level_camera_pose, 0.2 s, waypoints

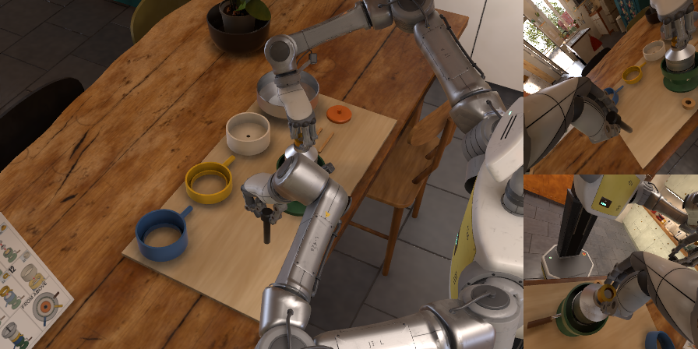R 91 1154 1227, 0 100 1, 36 1 -93, 32, tips 14 25 134, 26 73 135, 8 73 135, -11 46 60. L -2 1092 924, 0 100 0, 71 0 -70, 20, tips 15 -31 134, 26 -67 136, 6 -66 135, -11 -47 60. Base. Camera 1396, -1 72 69, 100 1 0
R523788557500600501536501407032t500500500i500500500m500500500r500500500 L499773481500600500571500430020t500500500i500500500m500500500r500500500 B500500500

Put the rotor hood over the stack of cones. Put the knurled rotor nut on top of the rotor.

R523788557500600501489501401017t503523494i498489497m499490497r500499500 L499773481500600500571500430005t499479494i498512496m500509496r500501500
